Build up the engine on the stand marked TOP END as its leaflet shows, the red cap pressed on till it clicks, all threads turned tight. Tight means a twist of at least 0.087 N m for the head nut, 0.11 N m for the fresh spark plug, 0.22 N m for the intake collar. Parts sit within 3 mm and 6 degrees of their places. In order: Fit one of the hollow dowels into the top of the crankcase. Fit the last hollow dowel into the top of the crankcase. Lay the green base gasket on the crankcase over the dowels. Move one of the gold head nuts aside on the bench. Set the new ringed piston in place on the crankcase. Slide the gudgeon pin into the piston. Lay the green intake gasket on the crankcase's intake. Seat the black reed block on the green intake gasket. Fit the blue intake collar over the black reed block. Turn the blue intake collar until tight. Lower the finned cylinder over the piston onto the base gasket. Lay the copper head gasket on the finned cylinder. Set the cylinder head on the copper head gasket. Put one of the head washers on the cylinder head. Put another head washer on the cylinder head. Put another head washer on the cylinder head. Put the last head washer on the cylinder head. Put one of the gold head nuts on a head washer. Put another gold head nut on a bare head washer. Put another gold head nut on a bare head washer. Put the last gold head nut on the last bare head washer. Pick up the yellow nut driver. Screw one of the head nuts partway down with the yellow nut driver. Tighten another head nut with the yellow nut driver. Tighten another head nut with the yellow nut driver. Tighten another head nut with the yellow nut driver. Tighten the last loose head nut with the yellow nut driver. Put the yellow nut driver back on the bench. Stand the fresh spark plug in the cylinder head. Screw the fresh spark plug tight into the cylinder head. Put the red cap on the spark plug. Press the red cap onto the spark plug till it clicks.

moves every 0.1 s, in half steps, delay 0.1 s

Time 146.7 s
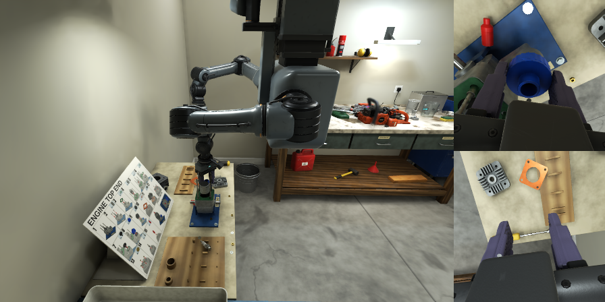C528 R461622538500597474400500502046e522543597 L475670480501600500572500569053e467564416

L500502500500504500500
L500500500500522500500
L500500500501546501500
L500500500501576501500
L500500500500598500500e502480513
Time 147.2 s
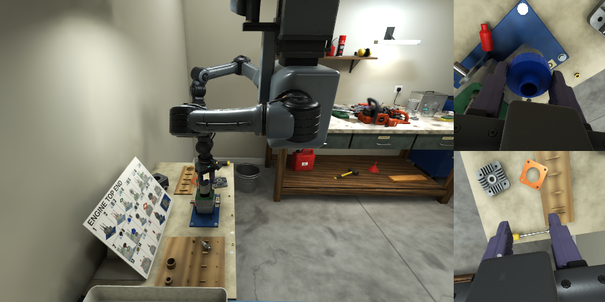C528 R461622538500597474400500502046e522543597 L475670480501600500583499556053e467563417

L500500500500608500500e502494507
L500500500500610500500e500500503
L500500500500610500500e500500500
L500500500500608500500e500498500
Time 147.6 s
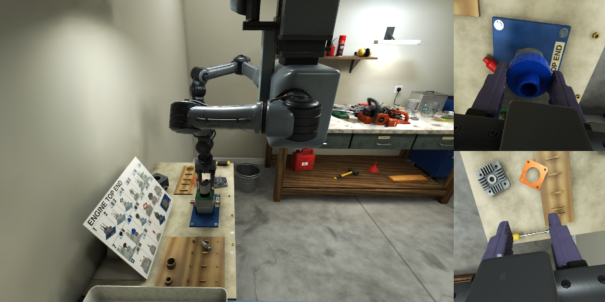C528 R461622538500597474400500502046e522543597 L475670480501600500598499481053e467560418

L500500500500608500500e502496504
L500500500500610500500e500504494
L500500500500610500500
L500500500501608499500e500496500
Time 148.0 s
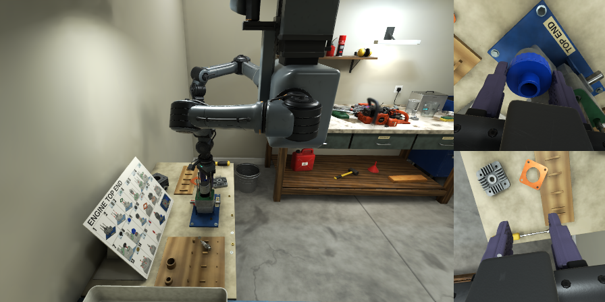C528 R461621538500597474400500502046e522543597 L475670480500600500552499415053e467561418

L500500500501608499500e498504496
L500500500501610499500e498506496
L500500500501610501500e500502500
L500500500503610500500e498502496
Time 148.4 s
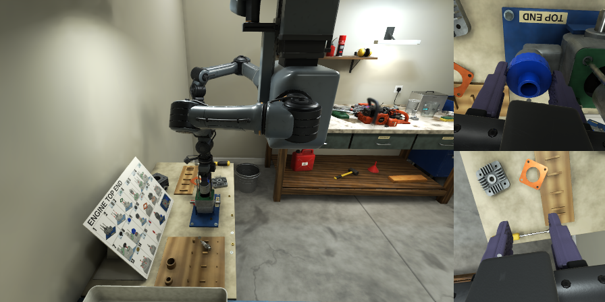C528 R461622538500597474400500502046e522544597 L475670480501600499473500404053e467560419

L500500500501610499500e500494500
L500500500501608499500e500496500
L500500500501610499500e498504493
L500500500501610499500e498500496
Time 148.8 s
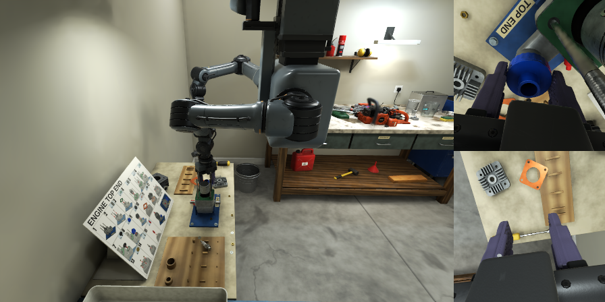C528 R461621538500597474400500502046e521542597 L475670480500600500411500455053e467560419

L500500500501608499500e498502496
L500500500501610499500e498504493
L500500500501610499500e499502499
L500500500499610499500e502500504
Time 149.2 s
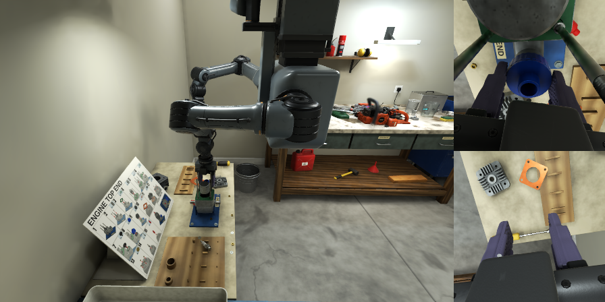C528 R461622538500597474400500502046e522543597 L475670480500600500406500535053e467560418

L500500500500608500500
L500500500500608500500
L500500500500610500500
L500500500500606500500
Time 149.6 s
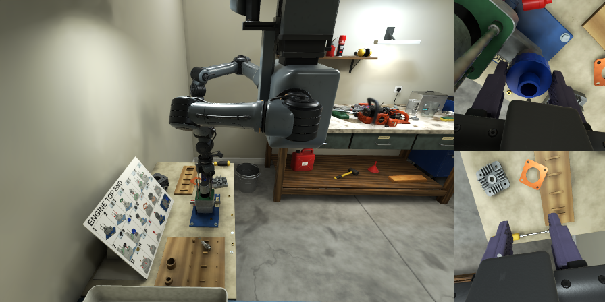C528 R461622538500597474400500502046e521543597 L475670480500600500462500592053e467557420

L499500501500586500500e515456536
L499500501500562500500e531426563
L500500500500534500500e530436553
hold
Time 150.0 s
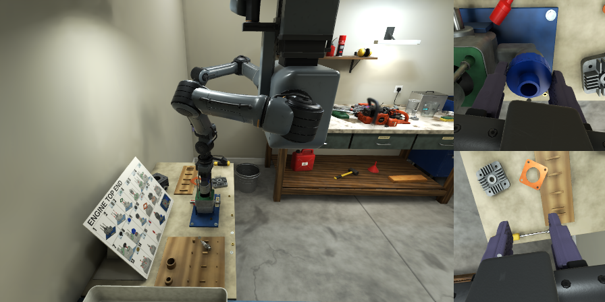C528 R461622538500597474400500502046e522543597 L475670480501600500526500597053e471545429

hold
hold
L500500500500500500510
L500500500500500500509
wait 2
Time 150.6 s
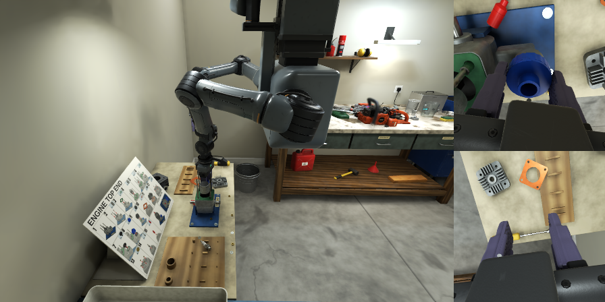C528 R461622538500597474400500502046e522543597 L475670480501600500531500595053e473542432

hold
hold
L500500500500496500500
L500500500500476500500e488518480
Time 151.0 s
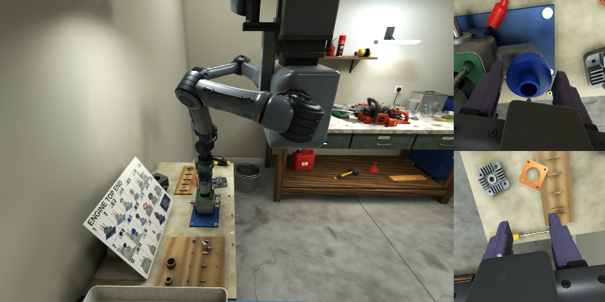C528 R461622538500597474400500502046e522543597 L475670480501600500530500595062e473542432

L500500500500452500500e478542462
L499500499499424501500e476556455
L499500501499402501500e481560459
L500500500500392500500e485564458
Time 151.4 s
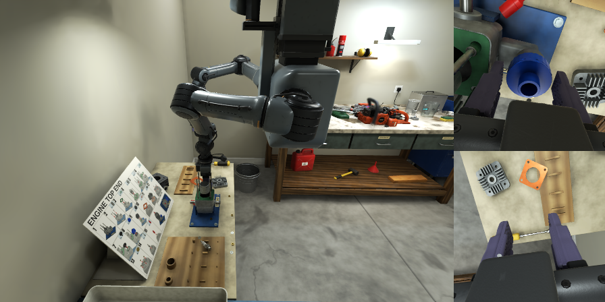C528 R461622538500597474400500502046e522543597 L475670480500600500486500599062e469550425

L500500500500390500500
L499500499500390500500
L500502500500390500500
L500500500499390501500
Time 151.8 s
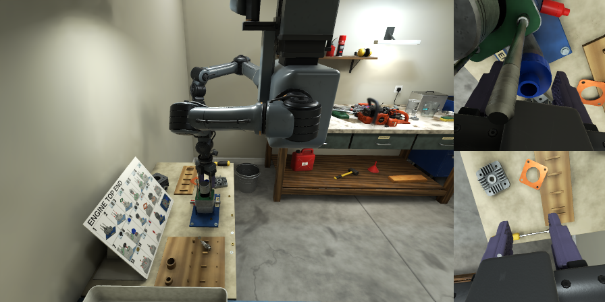C528 R461622538500597474400500502046e522543597 L475670480501600500417500556062e467561417

L500500503499390501500
L500500503500390500500e501526490
L500500500500390500500
L500500500500390500500
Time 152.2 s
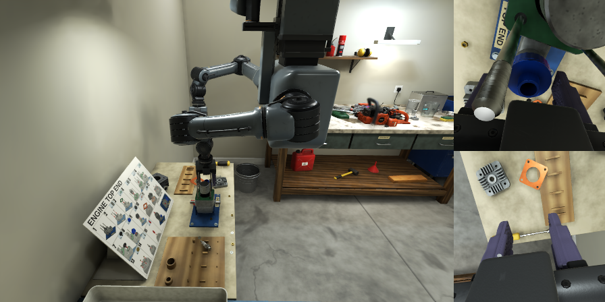C528 R461622538500597474400500502046e522543597 L475670480500600500403500476062e467569414

L500500500500390500500e503518491
L500500500500390500500e501508499
L500500500500390500500e500498503
L501502499500388500500e500500500
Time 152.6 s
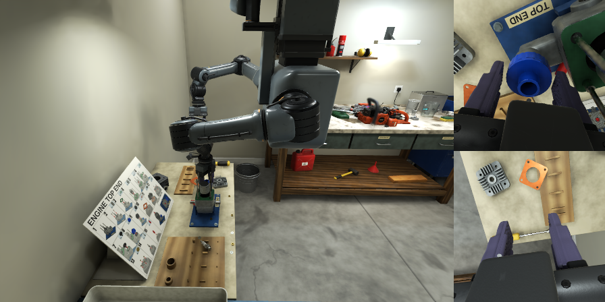C528 R461622538500597474400500502046e522543597 L475670480500600500452500412062e468573412

L500500500500390500500e500500500
L500500500499390499500e500500503
L500498500499390499500e500498503
L500500500500390500500e500500500
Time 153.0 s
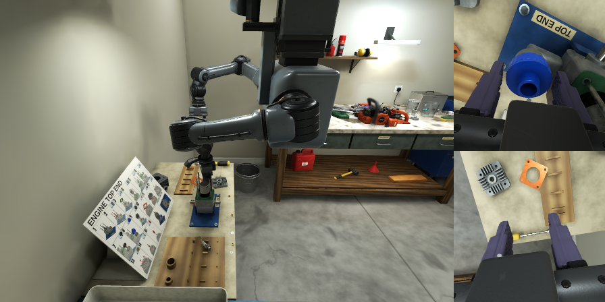C528 R461622538500597474400500502046e522543597 L475670480501600500534500406062e468573413

L500500500499390501500e500498500
L500500500500388500500e501506501
L499500501500388500500e500498500
L500500500500390500500e500498503
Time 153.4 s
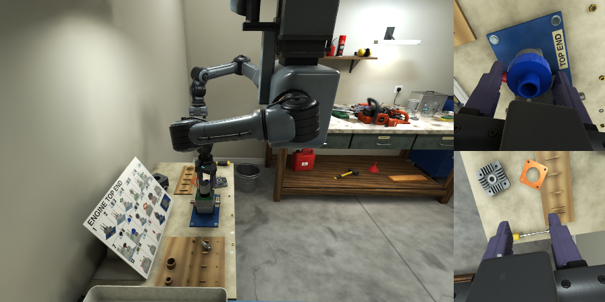C528 R461622538500597474400500502046e522543597 L475670480500600500593500462062e468573412

L500500500500390500500e500500503
L500500500500390500500e500502497
L500500500500390500500e500502500
L500500500499390499500
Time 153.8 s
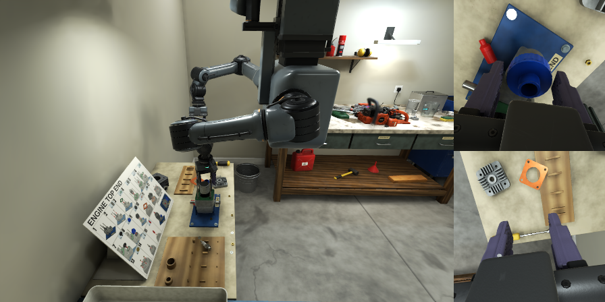C528 R461622538500597474400500502046e522543597 L475670480500600500590500543062e468573413

L500500500499394499500e503512497
L501502499500412500500e500498500
L500500500500436500482
L500500500500466500500
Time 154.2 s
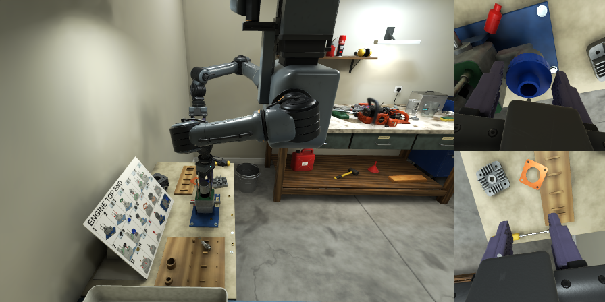C528 R461622538500597474400500502046e522543597 L475670480500600500539500592062e468574412

hold
hold
L500500500500504500500
L500500500500524500500
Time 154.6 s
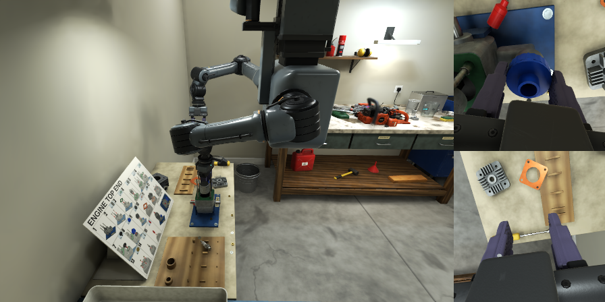C528 R461622538500597474400500502046e522543597 L475670480500600500531500595053e468575412

L500500500500548500500
L500500500500578500500e495470509
L500500500500600500500
L500500500500608500500
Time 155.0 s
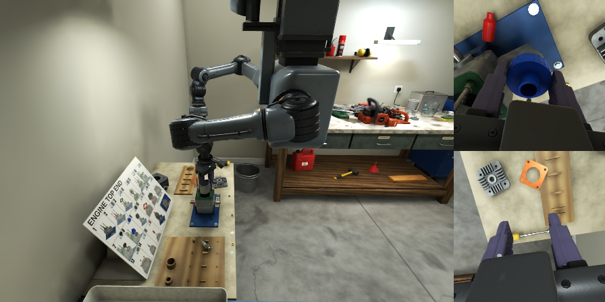C528 R461622538500597474400500502046e522543597 L475670480500600500569500572053e468572413

L500500500500610500500e497464511
L500500500501610499500
L500500500501610499500e500460520
L500500500500610500500e500474511
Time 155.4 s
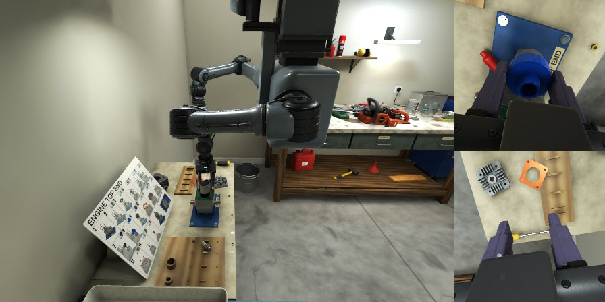C528 R461622538500597474400500502046e522543597 L475670480500600500600500497053e467565416

L500500500500610500500
L500500500500610500500e500496497
L500500500500610500500e500506494
L500500500500610500500e500500497
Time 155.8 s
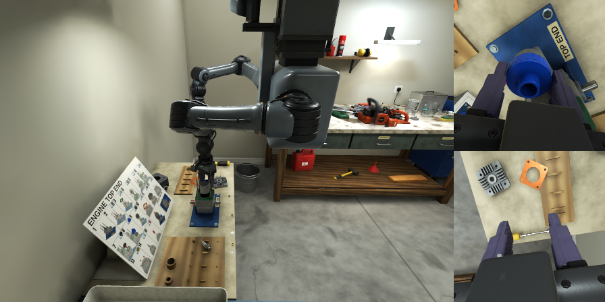C528 R461621538500597474400500502046e522543597 L475670480500600500565500424053e467560419

L500500500500612500500e500498500
L500500500500612500500e500504497
L500500500501610499500e500498503
L500500500500610500500e500498500
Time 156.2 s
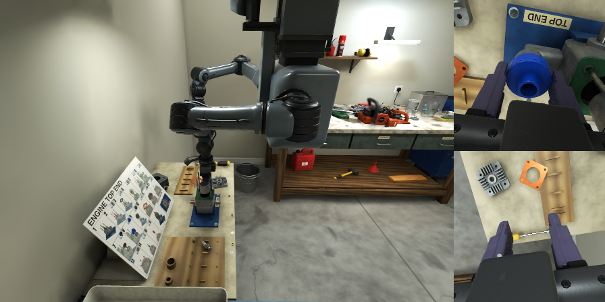C528 R461622538500597474400500502046e522543597 L475670480500600500487500401053e467561418

L500500500500610500500e500498500
L500500500501610499500e499500499
L500500500500612500500e500504500
L500500500501612499500e500500503
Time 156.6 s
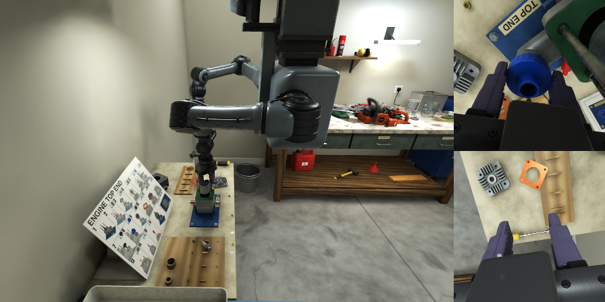C528 R461622538500597474400500502046e522543597 L475670480500600500418500443053e467560419

L500500500501610499500e500494500
L500500500501610499500e498506496
L500500500501610499500e498506496
L500500500501612499500e500500503
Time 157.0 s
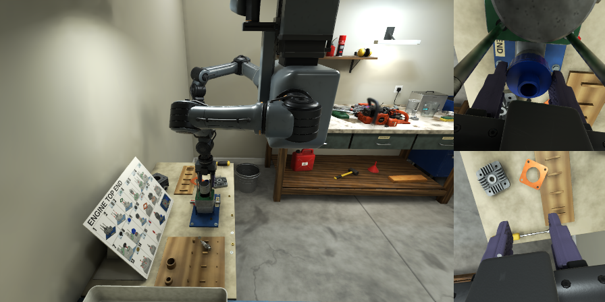C528 R461622538500597474400500502046e522543597 L475670480500600500403500523053e467561418

L500500500500612500500e500502500
L500500500500610500500
L500500500500610500500e502478516
L500500500500610500500
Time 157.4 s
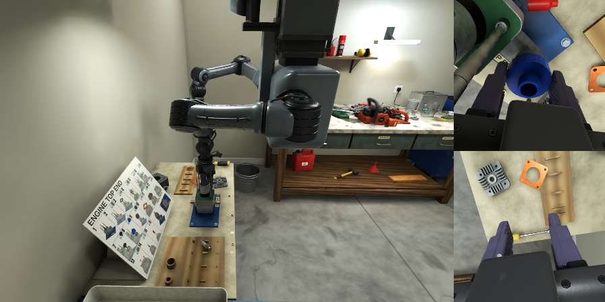C528 R461622538500597474400500502046e522543597 L475671480500600500452500588053e467560419

L500500500500606500500
L501500501500588500500e515446539
L501500501500564500500e533414567
L500500500500534500500e531434557
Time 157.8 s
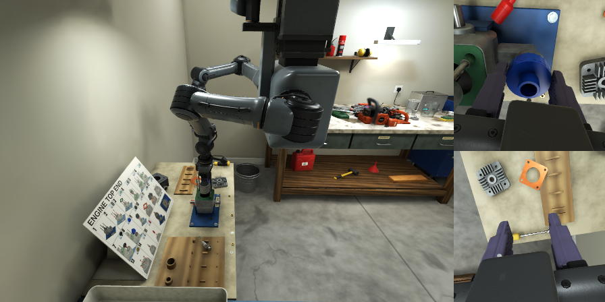C528 R461622538500597474400500502046e522543597 L475671480500600500522500598053e469551425

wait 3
L500500500500500500510
L500500500500500500509
hold
hold
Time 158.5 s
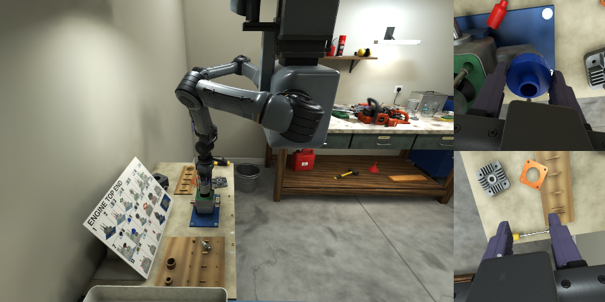C528 R461622538500597474400500502046e522543597 L475671480501600500531500595053e473543432

hold
hold
L500500500500486500500e494512492
L500500500500464500500e484528474
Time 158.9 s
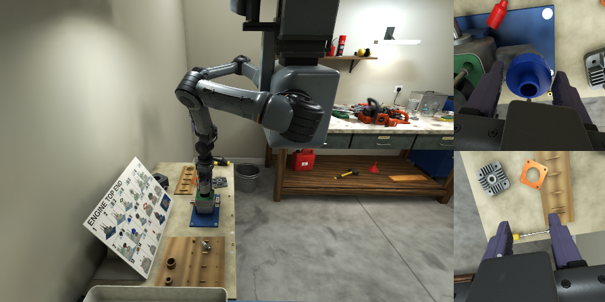C528 R461622538500597474400500502046e522543597 L475671480501600500531500595062e473543432

L500500500500438500500e475550454
L500500500500412500500e478556454
L500500500499394501500e483566457
L500500500499390501500
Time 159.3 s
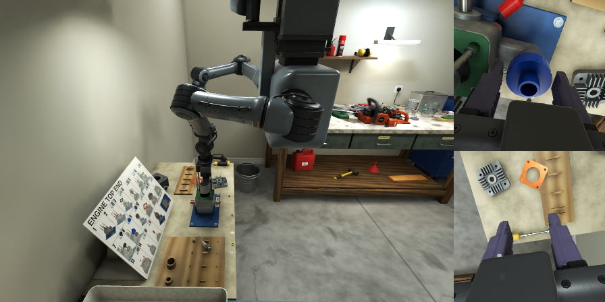C528 R461622538500597474400500502046e522543597 L475671480501600500486500599062e469552424

L500500500500390500500
L499500501500390500500
L500500500500390500500
L501500499500390500500
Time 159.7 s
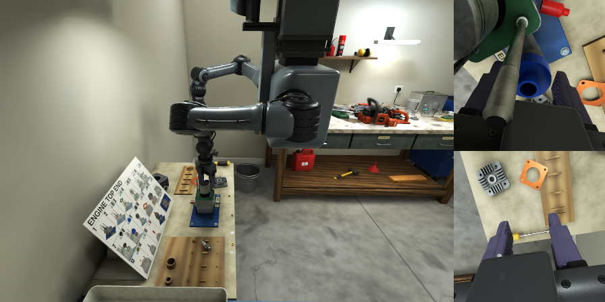C528 R461622538500597474400500502046e522543597 L475670480500600500417500556062e467563417

L500502500500390500500
L500502500500390500500e503528491
L500500500500390500500
L500498500500390500500
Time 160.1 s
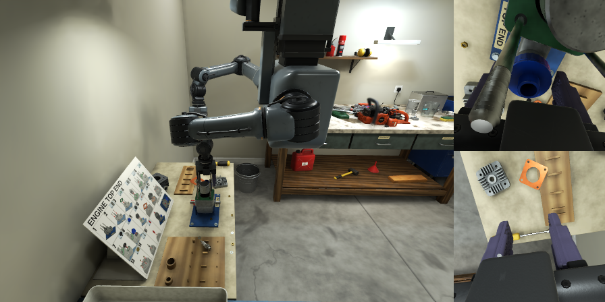C528 R461622538500597474400500502046e522543597 L475671480500600500403500476062e467570414

L500500500499390499500e503514500
L500502500499390499500e500496506
L499500501499390501500e500496503
L500500500499390501500e501506499
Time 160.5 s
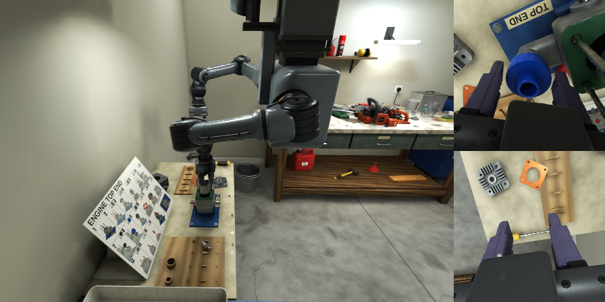C528 R461622538500597474400500502046e522543597 L475671480501600500453500412062e468573413

L501500501500390500500e500498500
L500500500500388500500e500500500
L500500500500388500500e499496501
L500500500500390500500e500502500
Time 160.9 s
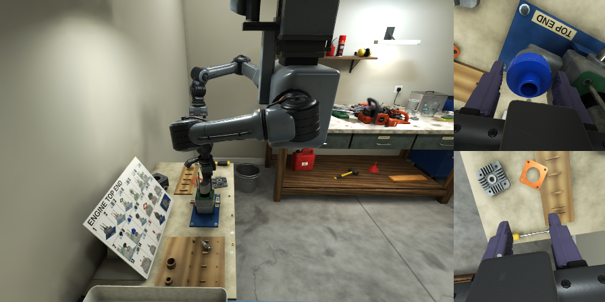C528 R461622538500597474400500502046e522543597 L475670480500600500534500406062e468573413

L500498500500390500500e500500500
L500500500500390500500e500498500
L500502500500390500500e500500500
L500500500500390500500e500498503
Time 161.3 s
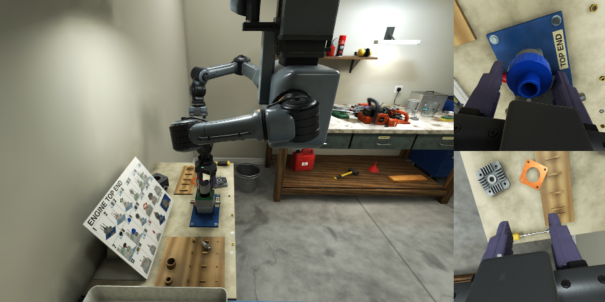C528 R461622538500597474400500502046e522543597 L475671480500600500593500462062e468573413

L500500500499390499500e500500500
L500500500500390500500e500498503
L500500500500388500500e501508499
L500498500500388500500
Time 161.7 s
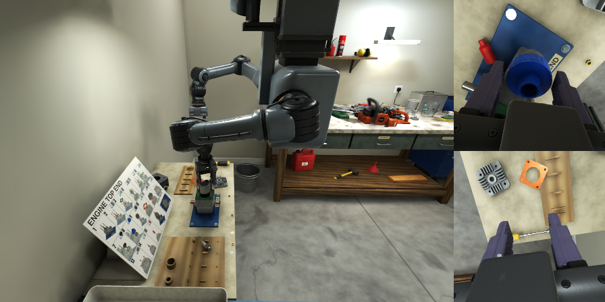C528 R461622538500597474400500502046e522543597 L475671480500600500590500543062e468573413

L500500500500402500500e501508499
L500500500500424500500
L500500500500452500482e500500500
hold
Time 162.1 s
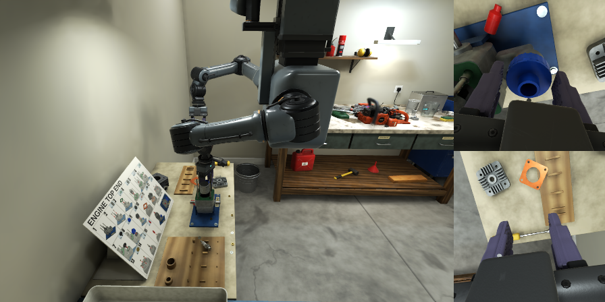C528 R461622538500597474400500502046e522543597 L475670480500600500539500592062e468575412

L500500500500496500500
hold
hold
hold
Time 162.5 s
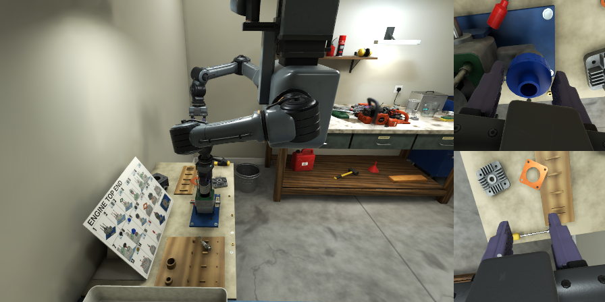C528 R461622538500597474400500502046e522543597 L475671480500600500530500595054e468575412

hold
hold
L500500500500514500500
L500500500500536500500
L500500500500562500500
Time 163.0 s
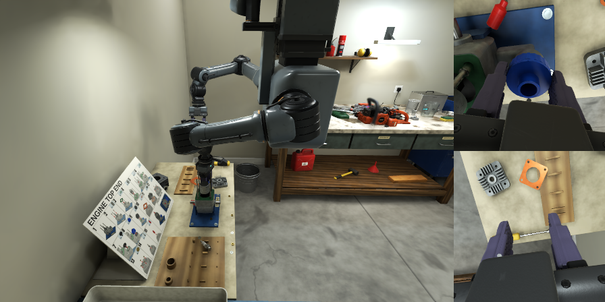C528 R461622538500597474400500502046e522543597 L475671480500600500534500594053e468575412

L500500500500588500500
L500500500500604500500e496466513
L500500500500610500500
L500500500500612500500e498460517
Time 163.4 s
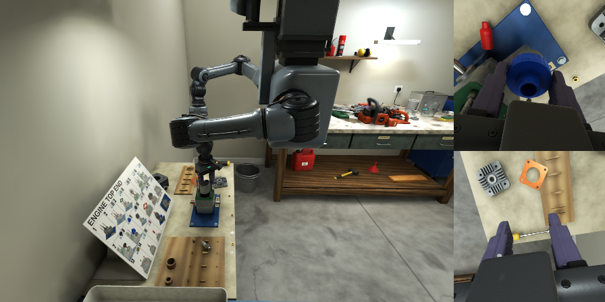C528 R461622538500597474400500502046e522543597 L475671480500600500582500557053e467570414

L500500500500610500500
L500500500500610500500
L500500500500610500500e500480506
L500500500500610500500e500490503
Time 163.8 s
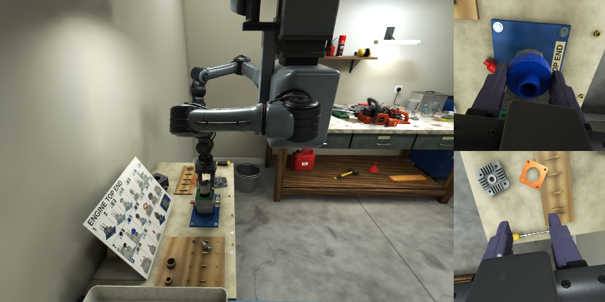C528 R461622538500597474400500502046e522543597 L475671480500600500597500477053e467562418

L500500500500610500500e500496500
L500500500500612500500e500502500
L500500500500610500500e500502500
L500500500500610500500e500498500
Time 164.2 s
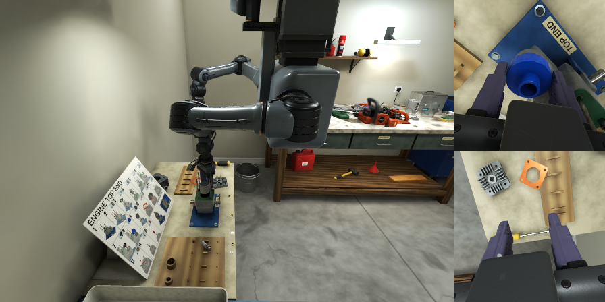C528 R461622538500597474400500502046e522543597 L475671480500600500548500412053e467561418

L500500500500612500500e500502500
L500500500500610500500e500502500
L500500500500610500500e500496500
L500500500500612500500e500498500
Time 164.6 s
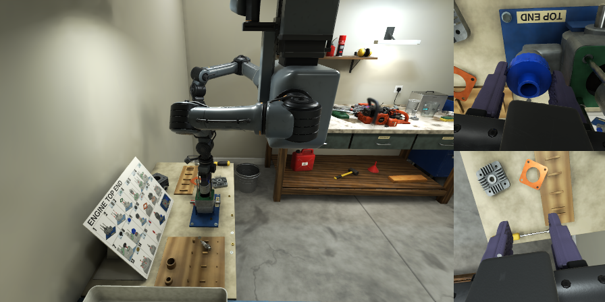C528 R461622538500597474400500502046e522543597 L475671480500600500467500406053e467561418

L500500500500610500500e500502500
L500500500500610500500e500498500
L500500500500612500500e500500500
L500500500500610500500e500502500
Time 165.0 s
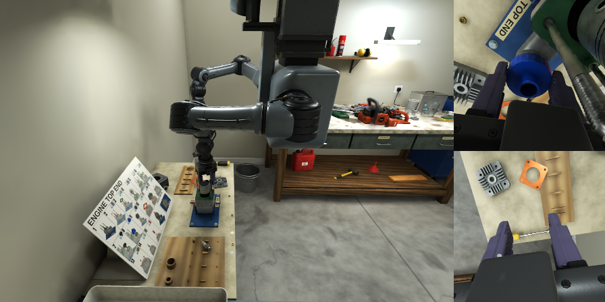C528 R461622538500597474400500502046e522543597 L475671480500600500408500462053e467561418

L500500500500610500500e500498500
L500500500500610500500e500500500
L500500500500612500500e500502500
L500500500500612500500e500498500
